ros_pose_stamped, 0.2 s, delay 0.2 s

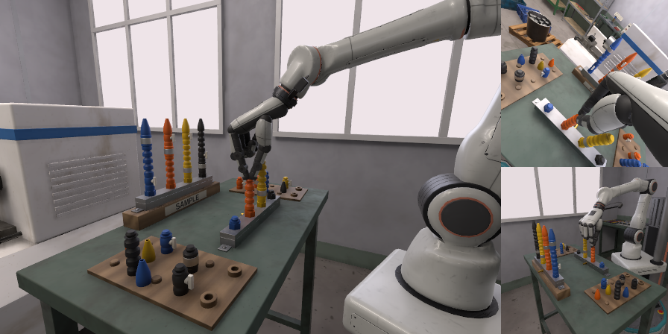R 447 206 969, 1 0 -100, 79 61 1, 0, tips 21 57 177, 23 74 179, 9 63 96, -14 58 86, -30 57 78. Base. Camera -11 609 1108, 73 -65 -20, -66 -75 1
pose: {position: {x: 0.4465, y: 0.2056, z: 0.9691}, orientation: {x: 0.442, y: 0.897, z: 0.003, w: 0.002}}
gripper: {position: 0.0000}
thumb: {thumb_x: 0.0211, thumb_y: 0.0573, thumb_z: 0.1767}
index: {index_x: 0.0233, index_y: 0.0744, index_z: 0.1786}
middle: {middle_x: 0.0091, middle_y: 0.0626, middle_z: 0.0962}
ring: {ring_x: -0.0137, ring_y: 0.0581, ring_z: 0.0858}
little: {little_x: -0.0304, little_y: 0.0571, little_z: 0.0777}
base: {forward: 0.0000, left: 0.0000, turn_left: 0.000}

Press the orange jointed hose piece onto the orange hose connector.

pose: {position: {x: 0.4457, y: 0.2054, z: 0.9517}, orientation: {x: 0.442, y: 0.897, z: 0.001, w: 0.001}}
thumb: {thumb_x: 0.0231, thumb_y: 0.0773, thumb_z: 0.1696}
index: {index_x: 0.0264, index_y: 0.0541, index_z: 0.1705}
middle: {middle_x: 0.0091, middle_y: 0.0627, middle_z: 0.0921}
ring: {ring_x: -0.0146, ring_y: 0.0600, ring_z: 0.0808}
little: {little_x: -0.0304, little_y: 0.0581, little_z: 0.0747}
